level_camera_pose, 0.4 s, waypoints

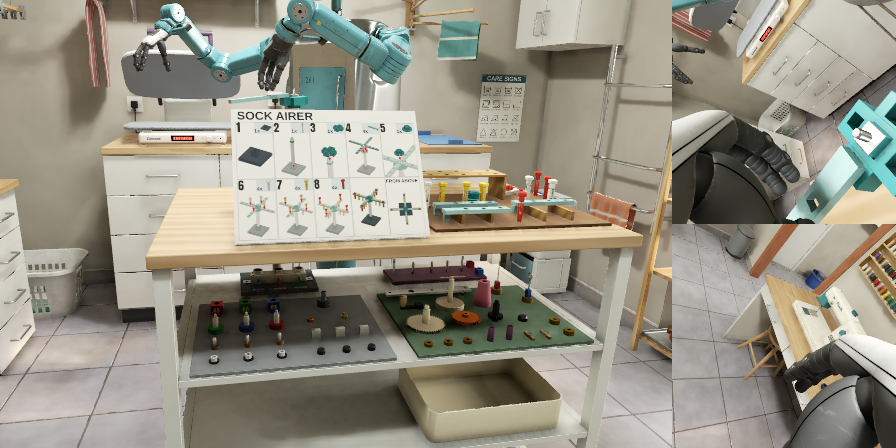R -658 -32 1927, 0 100 0, -59 0 -81, 96, tips 15 -12 123, 21 106 124, 4 106 125. L -182 14 1434, -24 96 -16, 55 0 -84, 32, tips 15 -23 124, 24 -70 125, 7 -70 126. Base. Camera 1208, 1 27 96, 100 -2 0
R335492732500600500441500419096t500500500i500500500m500500500 L454504609476596484555500416032t500500500i500500500m500500500 B500500500

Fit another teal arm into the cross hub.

R336492732 L473490611481596481572501431032
